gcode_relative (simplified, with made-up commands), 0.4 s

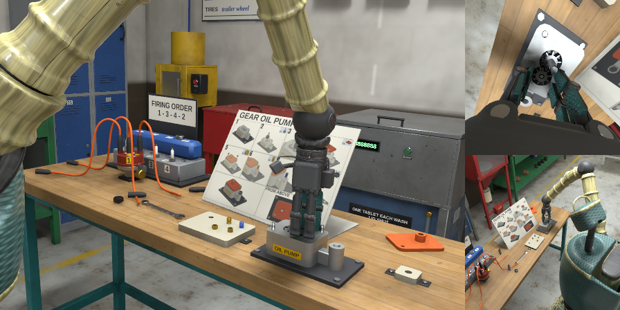R 663 -388 82, 0 0 -100, 92 39 0, 40. Camera -68 -946 447, 66 72 -23, 74 -67 3

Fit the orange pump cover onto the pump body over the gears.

G91 G1 X0.8 Y-0.8 Z28.8
